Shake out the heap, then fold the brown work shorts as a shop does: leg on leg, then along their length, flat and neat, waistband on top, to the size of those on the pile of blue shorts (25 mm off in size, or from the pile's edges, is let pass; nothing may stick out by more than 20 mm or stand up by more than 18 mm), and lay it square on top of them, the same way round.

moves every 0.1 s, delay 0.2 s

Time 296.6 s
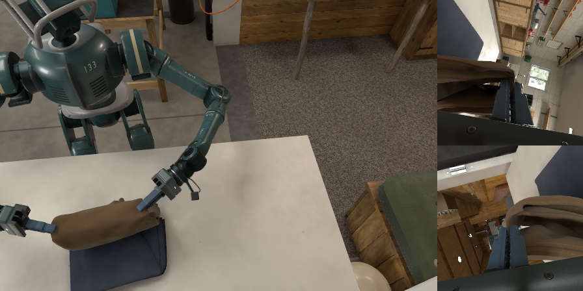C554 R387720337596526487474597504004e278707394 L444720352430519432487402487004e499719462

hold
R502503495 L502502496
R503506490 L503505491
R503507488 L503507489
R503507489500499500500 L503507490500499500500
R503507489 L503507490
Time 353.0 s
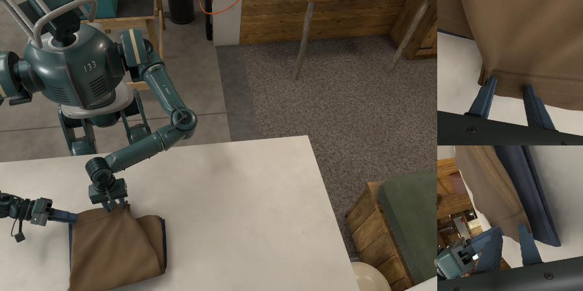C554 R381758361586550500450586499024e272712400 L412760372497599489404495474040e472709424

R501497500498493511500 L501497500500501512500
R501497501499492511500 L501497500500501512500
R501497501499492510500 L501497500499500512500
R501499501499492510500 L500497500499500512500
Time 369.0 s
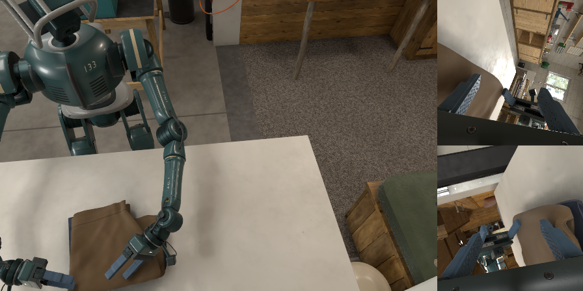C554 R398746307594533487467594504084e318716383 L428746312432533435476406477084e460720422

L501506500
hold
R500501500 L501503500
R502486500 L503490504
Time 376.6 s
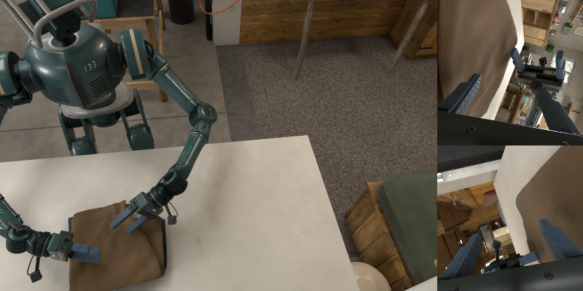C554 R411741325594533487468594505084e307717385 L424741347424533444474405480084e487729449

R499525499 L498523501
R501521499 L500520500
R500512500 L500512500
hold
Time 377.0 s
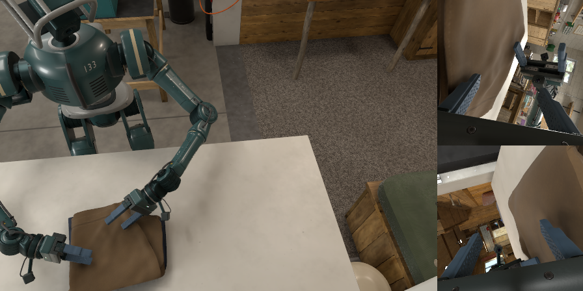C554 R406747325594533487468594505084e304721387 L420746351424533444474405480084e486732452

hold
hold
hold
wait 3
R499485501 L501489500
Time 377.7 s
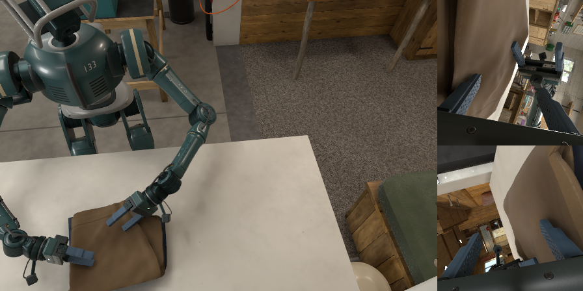C554 R406750325594533487468595504084e305722387 L420748351424532444474405481083e486733452

R497472502 L503476501
R494475505 L507476502500502500500
R492487508 L511485504500504500500
R488494510 L517490505500505500500
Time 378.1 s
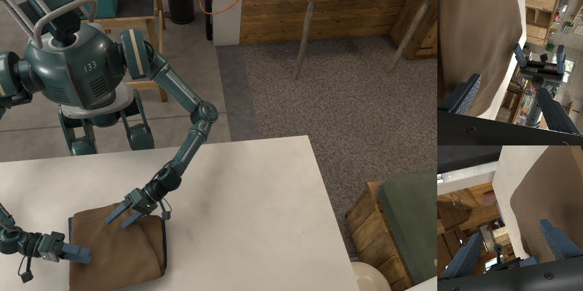C554 R405742326594533487468595504084e302719386 L421742351423532445474405480084e487731452

R485495512 L522492506500505500500
R482496515 L528494507500505500500
R479498518e473494510 L534496509500505500500
R475499521 L540497511500504500500
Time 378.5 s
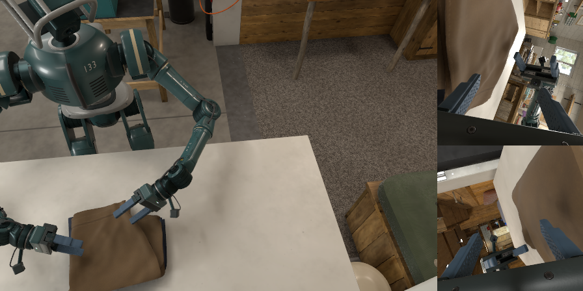C554 R400739330594533487468595504084e295717388 L429738354420533450473405482084e490728453

R475498522 L540498511500504500500
R484499514 L526499507
hold
L500501499
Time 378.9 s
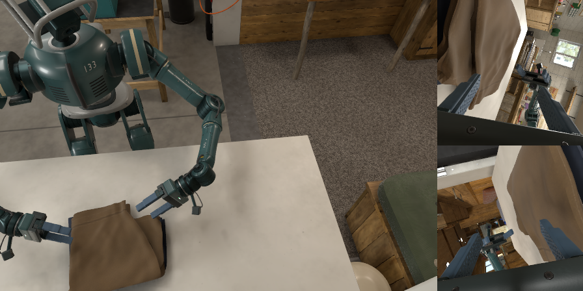C554 R389738339594533487468595504084e282714394 L446736358417533455471405484084e493726457

hold
R500501500 L497501500
R500504500 L485504498
R500508500 L473507497
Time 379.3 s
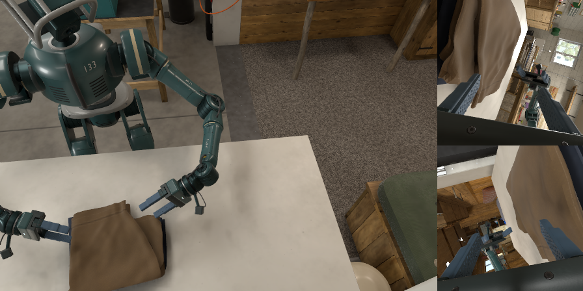C554 R389738340594532487468595504084e280714395 L446736358417533455471405484084e494725457

R500511500 L474511498
R500514500 L482515499
R501518500 L490521499
R500520500 L496524499
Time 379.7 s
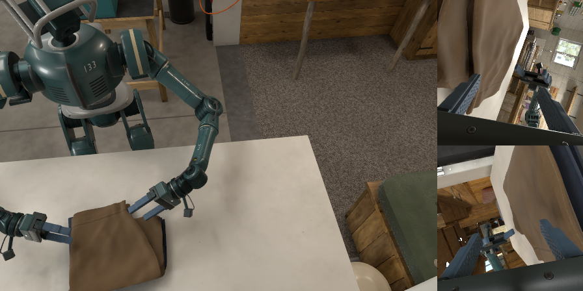C554 R389743340594532487468595504084e281717395 L436741357417533456471405484084e491729456

R500517500 L501520500
R500511500 L506511502
R500506500 L509505503
R500504500 L511504503
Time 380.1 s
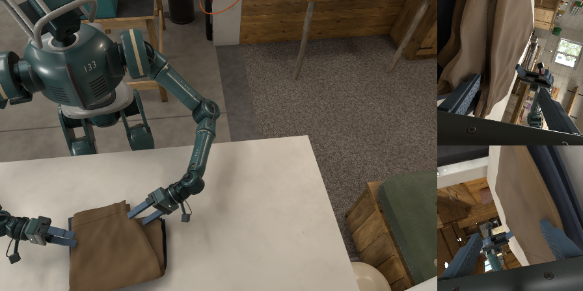C554 R389749340594532487468595504084e282720396 L435749357417533455471405484084e489731456

R500503500501500500500 L511505502
R500503500 L511506502
L510506502
L509506502
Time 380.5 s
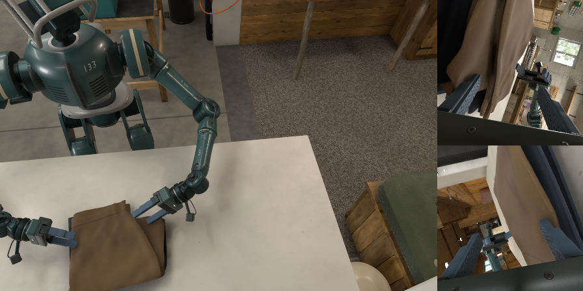C554 R389751340594532487468595505084e283721396 L438749358416531455472405485083e490732457

hold
hold
hold
R500499499 L505504500
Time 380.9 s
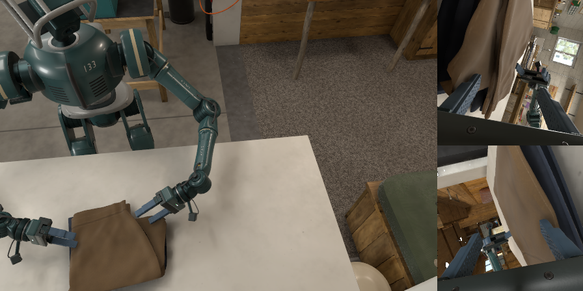C554 R389751340594532487468595505084e283721397 L440749358416531455473405486082e490732458

R501486498 L505492499
R502472495 L505479497
R504475488 L503479494
R506486480 L502490491
R511493471 L502498488
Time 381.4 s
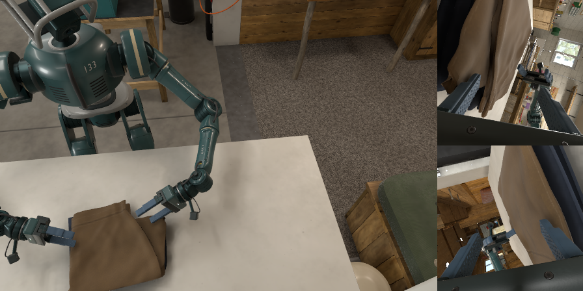C554 R390743338594532487468595505084e283717394 L442744358417532455472405484084e491729456

R514494463 L502499487
R515495460499500500500 L502499487
R515497461 L502500488
R513498468 L502499491
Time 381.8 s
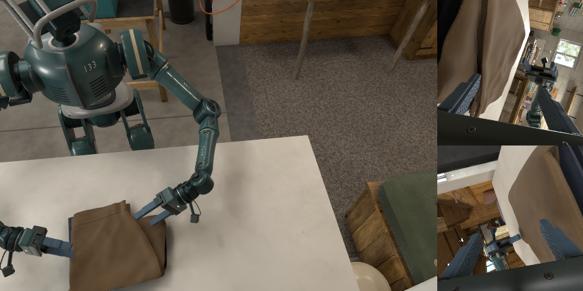C554 R394740326594533488468595505084e292717389 L442742353417533455472405484084e490728452

R510501476 L503501495
R507515485 L502511498
R504529493 L502521499
R502528497 L502521500
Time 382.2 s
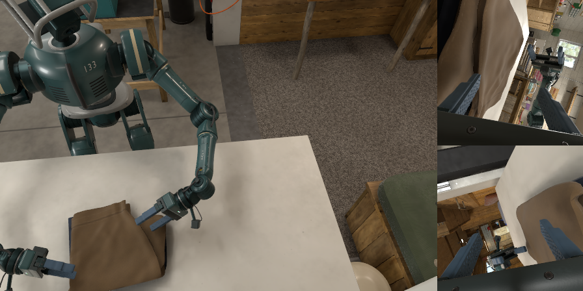C554 R399740312594533488468595505084e310715383 L443743349417533455471405484084e488727448

R501518499 L502514501
R500509500 L501508501
hold
hold
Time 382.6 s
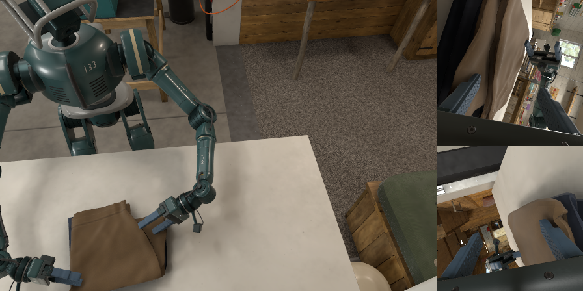C554 R400750311594532488468595505084e317719384 L444749349416532455472405485083e486729448

R500501499 L501505501
R498487499 L502490502
R495472499 L503476503
R492471500 L504472506
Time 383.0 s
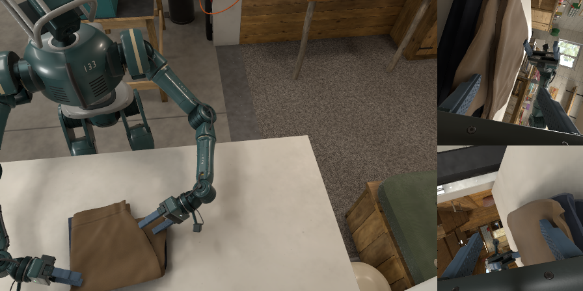C554 R400750311594533488468595505084e317719384 L444749349416532455472405485083e486729448

R489479502 L505479510
R485487504 L508487514
R483492505 L509492517
R489496503 L506496511
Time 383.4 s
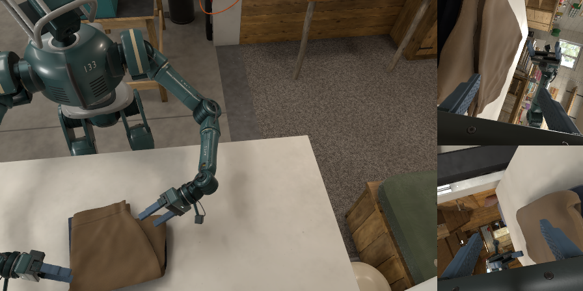C554 R396739311594533487467594505084e310715383 L446739353417533455471406484084e490726451

L502499504
hold
R500501500
R501500502 L500501500500501499500
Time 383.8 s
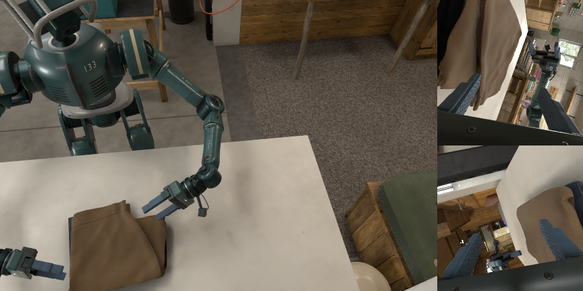C554 R392737312594533487468594505084e304714384 L448737357417533455471405484084e493725456

R506501508 L500505500502503495500
R510503513 L500510501505505490500
R511504515 L499513502506506487500
R510505513 L499515502506506486500
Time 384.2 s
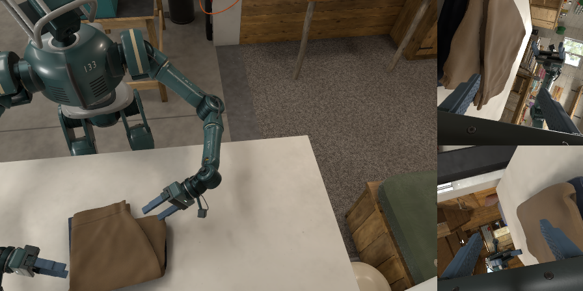C554 R395738315594533487468595505084e303715385 L448740357418540460464409482084e493723453

R507507509 L499517502506506486500
R504510505499499500500 L499519501505505488500
R502519502 L498521500503503493500
R501526500500500499500 L497521500
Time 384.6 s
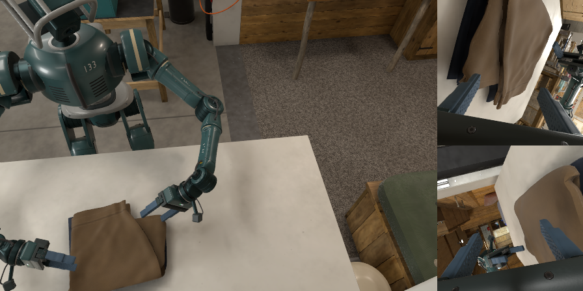C554 R398740319594533487468595505084e301716386 L448746357424558470446418479084e492719449

R500523500 L496518499
R500513500 L495512499
R500507499 L493511499
R500506499 L491512498
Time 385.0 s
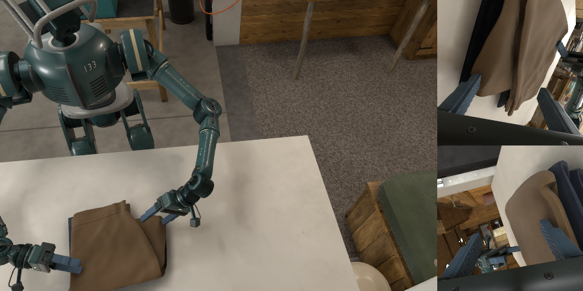C554 R398749320594532488469595504084e304721387 L447753357426561472443421479083e491720447

R501505499 L491512498
hold
hold
R500501499 L492510498
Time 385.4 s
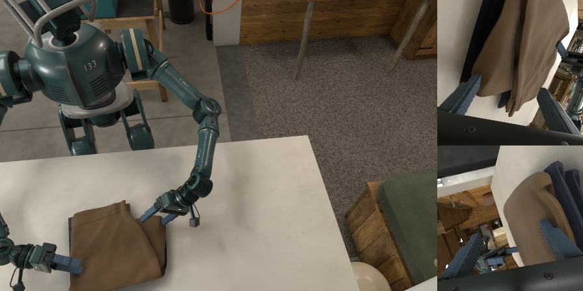C554 R398750320594532488469595504084e305722387 L447753357427563472441422478082e490720447

R499487501 L498499498
R499474504 L505488497
R496476512 L506485490
R494487521 L505489483499500501500
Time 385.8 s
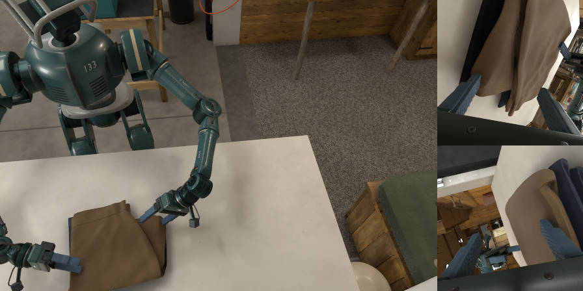C554 R398747320594532488468595504084e303721387 L447752357427563474441422478084e490720446

R493496523 L502495479
R494500520 L501499481
R496513512 L500508488
R499525504 L498516495
